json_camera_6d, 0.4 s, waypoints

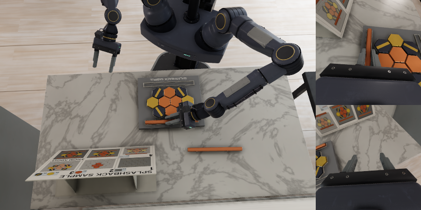R -244 -168 1096, -25 91 32, -94 -31 12, 67. L 48 69 1104, -79 26 55, -5 -93 37, 15. Base. Camera 1091, 1 -37 -93
{"right": {"position": [-0.244, -0.168, 1.096], "rotation": [-0.207, 0.277, -0.938, -0.945, -0.306, 0.118], "gripper": 0.067}, "left": {"position": [0.048, 0.069, 1.104], "rotation": [-0.605, -0.266, -0.750, -0.052, -0.927, 0.371], "gripper": 0.015}, "base": [0.000, 0.000, 0.000]}

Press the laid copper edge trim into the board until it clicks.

{"right": {"position": [-0.244, -0.168, 1.096], "rotation": [-0.206, 0.277, -0.939, -0.945, -0.306, 0.117], "gripper": 0.067}, "left": {"position": [0.048, 0.068, 1.102], "rotation": [-0.606, -0.267, -0.750, -0.051, -0.927, 0.371], "gripper": 0.007}, "base": [0.000, 0.000, 0.000]}
